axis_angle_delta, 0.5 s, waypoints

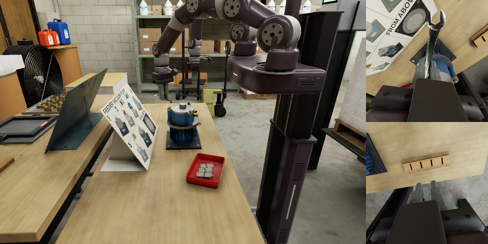R 272 -405 230, 0 0 -100, 1 -100 0, 20. L 442 -149 217, -2 3 -100, -83 -55 1, 12. Base. Camera 373 894 534, -2 -92 -40, -100 3 -1

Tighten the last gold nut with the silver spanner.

right position: 0.0 0.0 0.0
left position: -5.8 -1.0 -0.9; rotation: 0.17 0.17 0.97 28.8; gripper: 0.0
base: 0.0 0.0 0.0
